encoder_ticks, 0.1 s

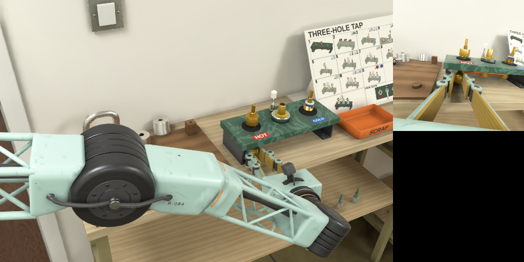R joints 10 96 31 81 85 54, 1113 143 23, 15 97 -17, 99 -16 0, 26. Torso joints 212. Camera 587 -576 720, 35 74 -57, 91 -42 1
2164,3137,2395,2971,3016,2663,26,212

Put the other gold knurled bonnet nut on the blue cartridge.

2175,3138,2390,2964,3026,2665,10,212
